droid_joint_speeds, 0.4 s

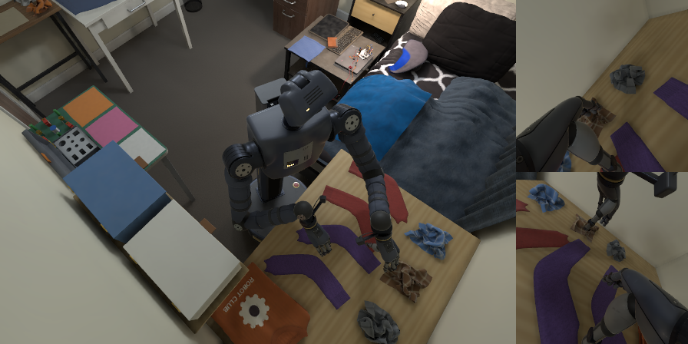R joints 20 14 -46 130 6 -101 34, 406 -22 110, -1 0 -100, 94 33 0, 96, tips 15 -12 123, 21 106 124, 4 106 125, -13 107 122, -28 104 102. L joints 34 21 -31 108 13 -96 40, 573 159 130, -1 0 -100, -99 -12 1, 96, tips 15 12 123, 21 -106 124, 4 -106 125, -13 -107 122, -28 -104 102. Torso joints 720. Base. Camera 553 -332 1310, -41 15 -90, 41 91 -3

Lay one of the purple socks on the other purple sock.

[0.01, 0.00, 0.02, -0.03, 0.02, 0.02, -0.01, 0.00, 0.000, 0.000, 0.000, 0.000, 0.000, 0.000, 0.000, 0.000, 0.000, 0.000, 0.000, 0.000, 0.000, 0.000, 0.000, 0.01, -0.01, -0.01, -0.05, 0.00, 0.02, -0.01, 0.00, 0.000, 0.000, 0.000, 0.000, 0.000, 0.000, 0.000, 0.000, 0.000, 0.000, 0.000, 0.000, 0.000, 0.000, 0.000, 0.000, -0.002, 0.000, 0.008]
